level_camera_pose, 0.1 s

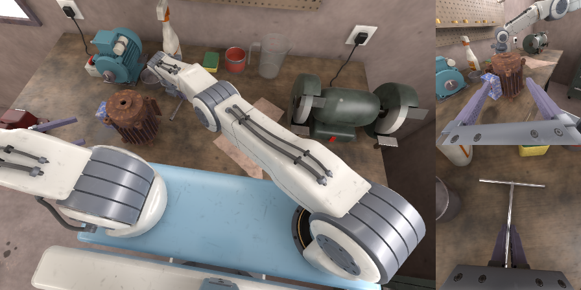R -152 704 572, 11 95 29, 94 0 -35, 7. L -433 552 321, 83 22 51, 52 0 -86, 80. Camera 726, -1 90 44, 100 1 0
R462676393511595529594500465007 L392638330583522551552500414080

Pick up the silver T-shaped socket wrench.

R464671392514596526593496464000
